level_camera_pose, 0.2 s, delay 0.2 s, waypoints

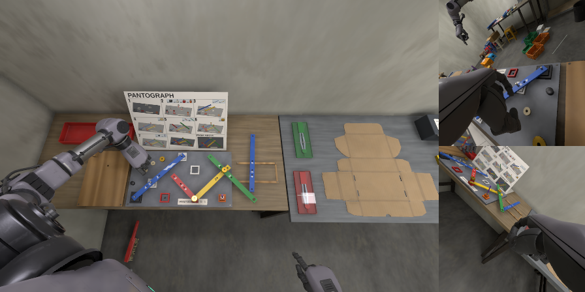R 273 773 -137, 0 100 0, -18 0 98, 0, tips 33 78 95, 26 110 121, 5 40 64, -11 37 59, -27 36 54. L -342 871 259, 0 100 0, -70 0 71, 14, tips 15 -26 108, 23 -67 110, 5 -43 74, -11 -40 66, -27 -37 59. Base. Head 35 68. Camera 939, 0 93 38, 100 0 0
R568693216500600500482500598000t500500500i500500500m500500500r500500500l500500500 L415718315500600500430500571014t500500500i500500500m500500500r500500500l500500500 B500500500 E500500

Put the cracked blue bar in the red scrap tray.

Rt500500499i500499501m500500501 L415717315500600500431500572014i500499500 E497500
